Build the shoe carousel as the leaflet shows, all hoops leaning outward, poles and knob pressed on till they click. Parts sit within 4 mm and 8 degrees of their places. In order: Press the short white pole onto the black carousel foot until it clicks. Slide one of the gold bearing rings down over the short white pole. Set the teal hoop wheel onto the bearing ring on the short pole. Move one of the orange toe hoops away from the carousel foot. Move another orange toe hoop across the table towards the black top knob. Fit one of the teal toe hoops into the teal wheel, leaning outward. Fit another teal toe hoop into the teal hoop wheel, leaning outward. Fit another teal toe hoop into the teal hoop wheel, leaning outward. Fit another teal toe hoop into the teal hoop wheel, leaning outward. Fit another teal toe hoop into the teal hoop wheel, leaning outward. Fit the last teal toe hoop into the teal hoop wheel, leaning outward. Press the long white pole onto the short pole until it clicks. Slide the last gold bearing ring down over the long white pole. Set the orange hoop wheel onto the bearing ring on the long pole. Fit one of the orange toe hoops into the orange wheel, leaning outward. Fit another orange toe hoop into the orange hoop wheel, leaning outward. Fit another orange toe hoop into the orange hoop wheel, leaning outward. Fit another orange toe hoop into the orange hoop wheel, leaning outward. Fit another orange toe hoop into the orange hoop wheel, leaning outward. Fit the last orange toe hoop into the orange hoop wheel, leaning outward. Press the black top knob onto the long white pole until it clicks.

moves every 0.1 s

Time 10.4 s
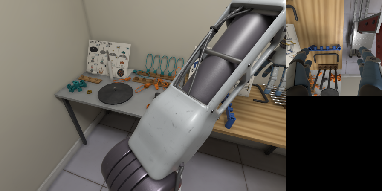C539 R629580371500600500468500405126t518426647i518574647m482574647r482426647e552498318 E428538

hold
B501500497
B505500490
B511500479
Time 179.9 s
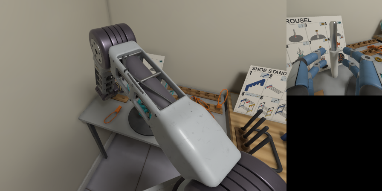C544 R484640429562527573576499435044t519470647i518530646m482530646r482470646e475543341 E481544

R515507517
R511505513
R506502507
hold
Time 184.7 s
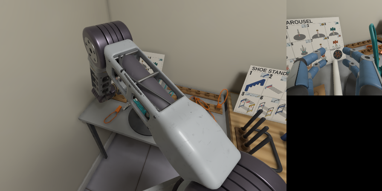C544 R480638424562527574577500436043t519470646i518529646m482531647r482469646e471540338 E481544

hold
hold
hold
hold
R491498500500505500500
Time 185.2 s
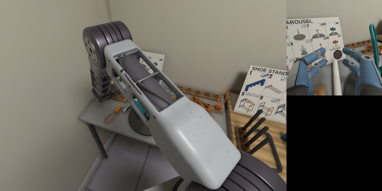C544 R480638424562527574577500436043t519470646i518529646m482531647r482469646e471540338 E481544

R485496500500510500500
R490499504500513500500
R503502508500512500500
R506503507500508500500
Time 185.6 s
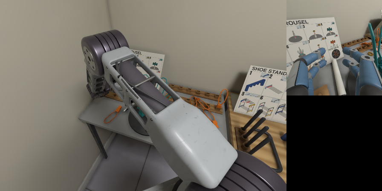C544 R477637425571527565568500426043t519470646i518529646m482531647r482469646e469547339 E481544

R503501502
R501500500
hold
hold
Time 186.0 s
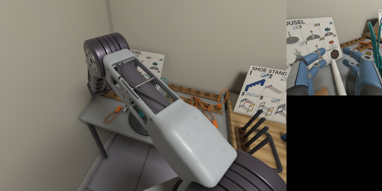C544 R478638426574527562564500423043t519470646i518529646m482531647r482469646e469548339 E481544

hold
R496499501496493499500t500502500i500499500m500497500r500503500
R492498501492487498500t500509498i500487497m500486497r500514497
R489497501490484497500t500501500i500500501m500499500r500501500
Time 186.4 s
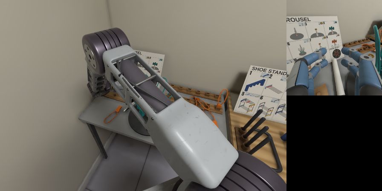C544 R476637426567530568572494431031t519475645i518523645m482523645r482477645e470544338 E481544

R489498501489483497500i500502501m500502501r500498501
R489497501489483497500m500505501
R490497501489483498500
R489498502489483498500
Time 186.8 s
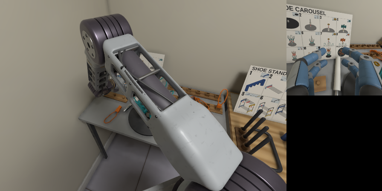C545 R471637427551539577586481452039t519472646i518528646m482528646r482472647e472536336 E481544

R489496502490483498500
R488496503490482497500
R488496503490482497500
R488496503491482497500
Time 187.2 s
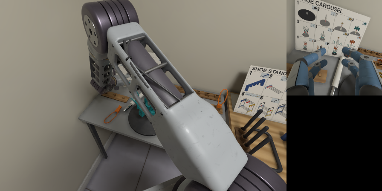C545 R465635428533548581594473478040t519472646i518528646m482528646r482472647e476527335 E481544

R487495503491482498500
R487494503491482498500
R487494504492482497500
R487494504493481497500
